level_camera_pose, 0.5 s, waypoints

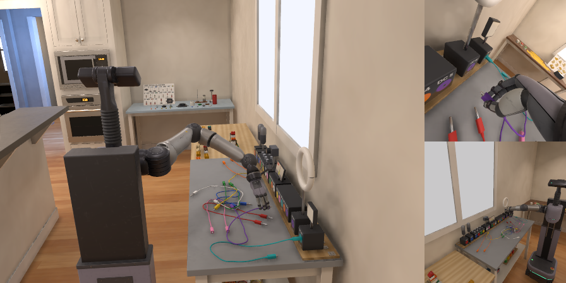R 199 688 1291, 23 97 1, 5 -1 -100, 8, tips 15 29 104, 20 50 106, 4 50 105, -10 45 102. Base. Camera 1582, -1 29 96, 100 4 0
R550672573523597501505499400008t500500500i500500500m500500500r500500500 B500500500

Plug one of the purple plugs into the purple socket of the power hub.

R550677576518598501506500400000t502527487i497482492m500492496r500497499
